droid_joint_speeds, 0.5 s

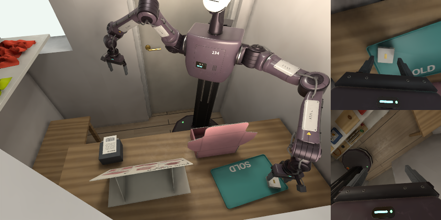R joints 143 8 101 114 47 39 138, 251 -563 259, 0 0 -100, 0 -100 0, 110. L joints 99 57 -124 65 -67 15 114, 518 494 63, 0 0 -100, 26 -97 0, 67. Torso joints 732. Base. Camera 997 133 946, -59 -29 -75, -40 92 -4

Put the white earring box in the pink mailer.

[0.00, 0.00, 0.00, 0.00, 0.00, 0.00, 0.00, 0.00, -0.22, -0.07, 0.03, -0.12, 0.17, 0.01, 0.02, 0.39, -0.002, 0.000, 0.000, 0.000]
